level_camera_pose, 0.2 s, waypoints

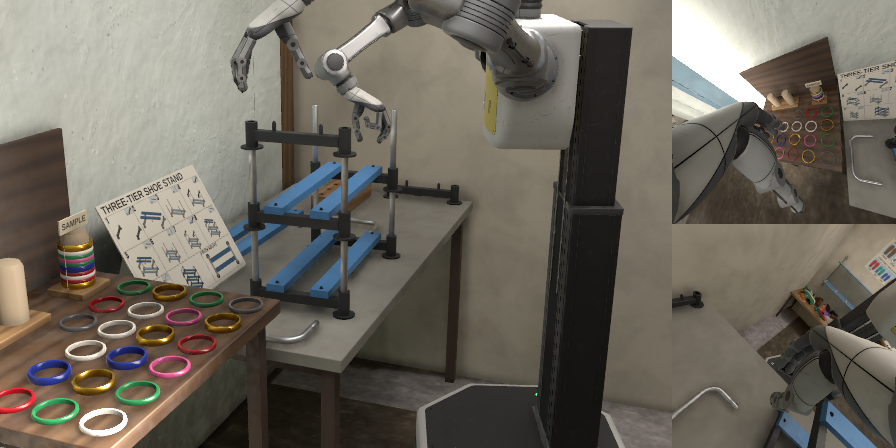R 97 513 2396, -1 100 -1, 99 0 -12, 39, tips 14 23 134, 25 78 136, 7 79 136, -11 43 71. L -113 228 1586, 14 99 4, 96 -14 24, 104, tips 9 10 133, 25 -112 135, 6 -113 135, -11 -113 131. Base. Camera 809, 0 31 95, 100 0 0
R524628849499600499599500488039t500500500i500500500m500500500r500500500 L472557647514599504596486524104t500500500i500500500m500500500r500500500 B500500500

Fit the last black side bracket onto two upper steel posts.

R529632859500600499600500505039
